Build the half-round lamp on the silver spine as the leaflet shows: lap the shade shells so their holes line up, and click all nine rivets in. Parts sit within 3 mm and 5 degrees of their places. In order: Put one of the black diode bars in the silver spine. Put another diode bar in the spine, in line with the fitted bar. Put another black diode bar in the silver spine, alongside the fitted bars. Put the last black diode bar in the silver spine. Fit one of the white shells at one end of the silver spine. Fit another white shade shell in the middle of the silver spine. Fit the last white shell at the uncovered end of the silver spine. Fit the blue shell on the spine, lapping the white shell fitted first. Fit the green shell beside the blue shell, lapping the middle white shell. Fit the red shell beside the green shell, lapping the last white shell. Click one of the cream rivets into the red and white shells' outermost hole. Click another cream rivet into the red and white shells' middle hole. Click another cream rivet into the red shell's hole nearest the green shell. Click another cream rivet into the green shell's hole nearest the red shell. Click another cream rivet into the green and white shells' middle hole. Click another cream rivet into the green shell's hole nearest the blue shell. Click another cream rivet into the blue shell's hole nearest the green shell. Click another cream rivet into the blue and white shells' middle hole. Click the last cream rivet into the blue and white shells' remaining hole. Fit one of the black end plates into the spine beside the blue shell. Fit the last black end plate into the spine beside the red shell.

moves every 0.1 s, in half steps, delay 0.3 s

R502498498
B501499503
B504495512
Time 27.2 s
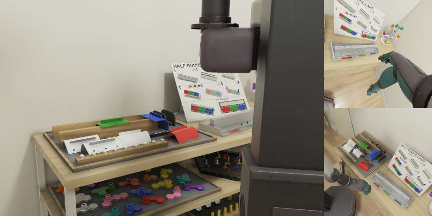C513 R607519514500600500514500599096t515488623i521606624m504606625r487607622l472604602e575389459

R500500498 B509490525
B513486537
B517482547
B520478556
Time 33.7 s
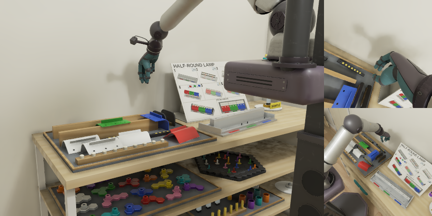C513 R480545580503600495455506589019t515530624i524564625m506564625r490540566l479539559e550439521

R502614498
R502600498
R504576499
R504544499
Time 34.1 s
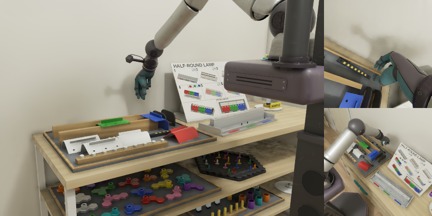C513 R478564581503600495455506589020t515529625i524564625m506564625r490540566l479539559e541450522

hold
hold
hold
hold
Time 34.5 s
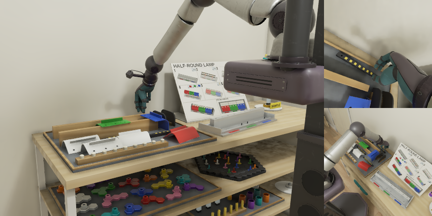C513 R478576581503600495455505589020t515529625i524564625m506564625r490540566l479539559e537457522

hold
hold
hold
R504496497
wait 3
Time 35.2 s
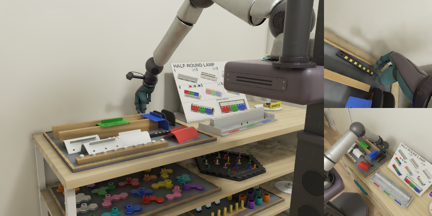C513 R478576581503600495455505589020t515529625i524564625m506564625r490540566l479539559e537457522

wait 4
R501514504
R497528507e502534514
R495540509e498544514
R497542507
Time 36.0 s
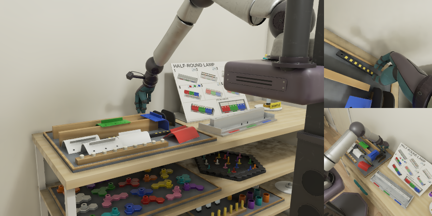C513 R478576581503600496455505589020t515529625i524564625m506564625r490540566l479539559e537457522

R499540504500500502500
R500538500
R500526500
hold
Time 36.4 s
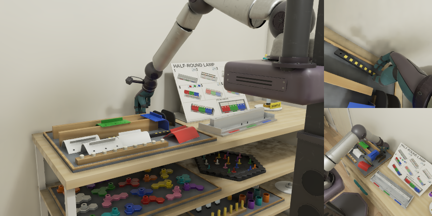C513 R477583582503600495455505589020t515529625i524564625m506564625r490540566l479539559e536464524

hold
Ri501504501m501504502
Ri501505502m501505503
Ri501506501m501506503
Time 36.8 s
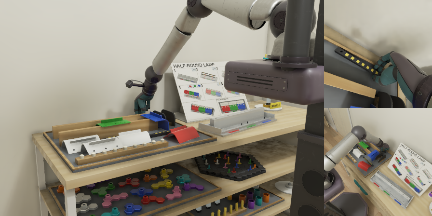C513 R477585583502600496455504589017t515529625i523561624m506561623r490540566l479539559e535465523

Rt500507500i501500502m501500503
Ri500498501m500499502
Rt500507500m500498502
Rt500502499i500496500m500501500
Ri500495500
Rt500508498i500499500m500499500
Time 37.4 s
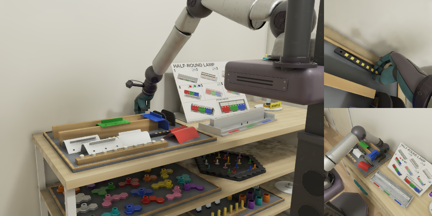C513 R477585583501600497455504589012t515531625i523558625m506558625r490540566l479539559e534466523

Rt501515496i500498498m500496499r500500498l500500498
Rt502521494i499495498m500493498r500500497
Rt502521493i499493497m499493497l501500497
Rr500500497
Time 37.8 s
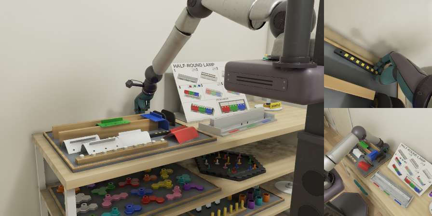C513 R477585584501600496455504589011t515532625i523557626m506558625r490540566l479539559e534466523

Rm499492497r500500497l501500498
Rm500493497r500500497l500500498
hold
Ri498492497r500500497l500500498
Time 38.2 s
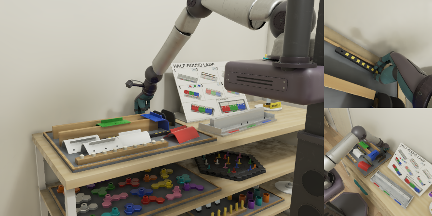C513 R477585583501600497455504589009t515534625i524558625m506557624r490540563l479539557e534466523

hold
R502498500500500500500r500501497l500501498
hold
hold
Rr500501499l500501499
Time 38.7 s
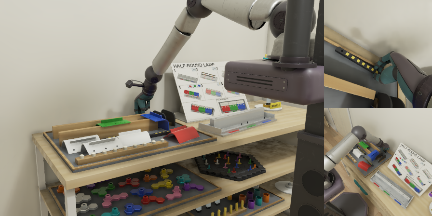C513 R476585583501600496455504589009t515534625i523558625m506557624r490540559l479540553e534466523

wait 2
Rr499501499l500501499
hold
Rt502518494
R504502497t501509498i500496499m500497499
R505510495498500498500t500499500i500501500m500501500r501500501l500499501
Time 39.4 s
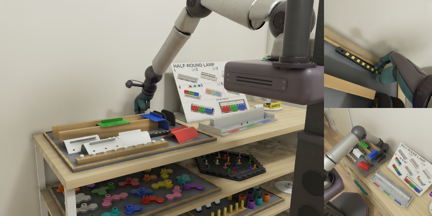C513 R477585583502600497455504589009t515534625i523558625m506557624r490542556l478542551e534465523

R505512493t500498500i500503500m500503500
Rt500496500i500505500m500505500
Ri500505500
R505512495t500496500m500505501
Rt500495500i500505501
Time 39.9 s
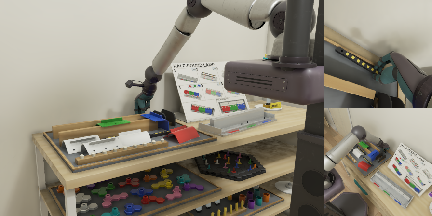C513 R477585583502600496455504589011t515532625i523558625m506558624r490542557l478541552e535466523

Rt500494500m500506502
Rt500494501i500506502
R506512497t500495501m501507503
R506514497i500507502m501507503
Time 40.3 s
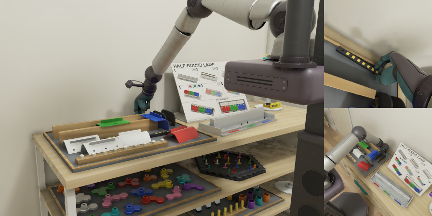C513 R477585583502600496455504589015t515530624i522560624m506559623r491542557l478541552e535466523

Rm501508503
Ri501508502m501509503
Ri501509502
Rm501510504
Ri501510502m501510504
Rt500499501i502510503r500499502l501499502
Rt500505500i501501502m500501503r499498509l501498508
Rt500506500i501500501m500499502
Rt500507500i501498501m500498502
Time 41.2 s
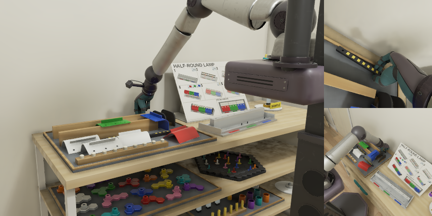C513 R477585583502600496455504589018t515528624i523561624m506560623r491542557l478541552e534466523

Rt500507500i501497501m500497501
Rt500506499m500501500
Rt500503499i500495500m500502500
Rt500510497i500499499m500498499
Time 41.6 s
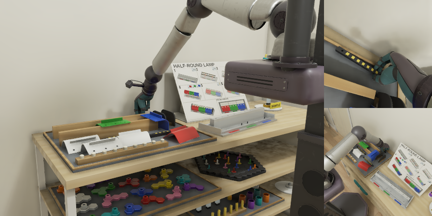C513 R477585583502600496455504589013t515530625i523559625m506558625r490540566l479539560e535466523

Rt501516495i499497498m500495498r500501498l500500498
Rt502523493i499494497m499492497r500500497l501500497
Rt502523493i499492497
Ri499491497m499492497r500500497l501501497
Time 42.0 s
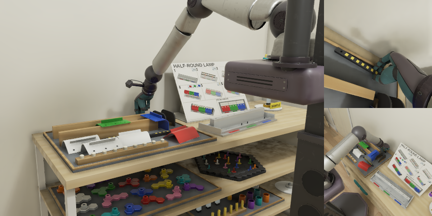C513 R477585584502600496455504589011t515531625i523556626m506557624r490540566l479539560e535466523

Rt502521493r500500497
Rl500500498
Rr500500497l500500498
hold
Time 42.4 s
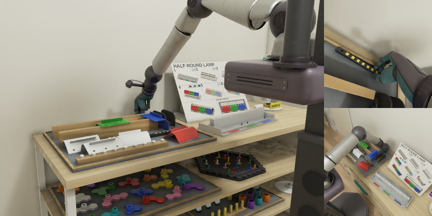C513 R477585583502600496455504589009t515533625i524557625m506557625r490540562l479540556e535466523

Rr500501497l500501498
hold
R505500493
R505474493r500501498l500501498
R507436493
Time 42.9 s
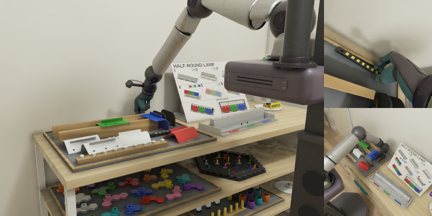C513 R477585583502600496455504589009t515533625i524557625m506557625r490540559l479540553e535466523

R512394496
R538386496m500491496r500502499
R574402496
R611434496e560410492
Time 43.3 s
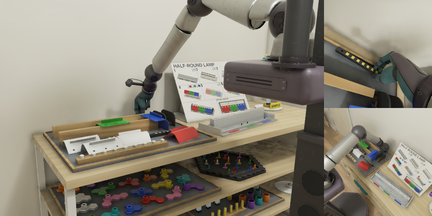C513 R477580583502600496455505589009t515533625i524557625m506557625r490542556l478541551e537459523

R633464494e544426487
R645484494496498499500e545442492
R649494494493496497500e562454508
R653498495489494494500e612468538
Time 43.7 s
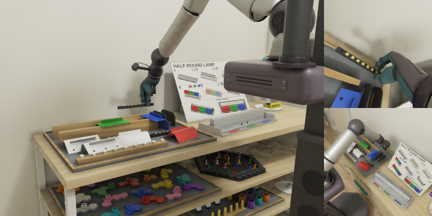C513 R489565582502600496455505589009t515533625i524557625m506557625r490543556l478542551e545444521

R653502495484492490500e669484563
R651502495480488489500e708502571
R649498496480486489500e721518561
R647496496480486489500
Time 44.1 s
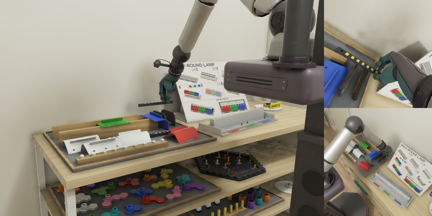C513 R509564582504600493454508588009t515533625i524557625m506557625r490543556l478542551e552438521

R648496498480486489500
R648498498478486489500t503520493i498490496
R648498498478486489500
R645504496478486489500
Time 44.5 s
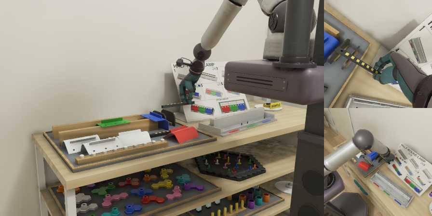C513 R536564581512598482449522583009t515533625i524557625m506557625r490543556l478542551e592440532

R641514497480486489500e619546486
R621540494482488491500
R591568497487490492500
R556586497
